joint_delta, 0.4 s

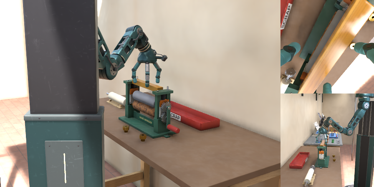R joints 32 27 99 -18 -91 -158, 469 -284 227, -1 1 -100, -50 87 1, 108, tips 0 -63 153, 54 31 152, -54 31 153. Torso joints 782. Base. Camera -1206 -201 574, 97 -3 -24, -3 -100 1

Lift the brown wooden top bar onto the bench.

R502486493503525505501t500501500i499500501m500500500 B500500500
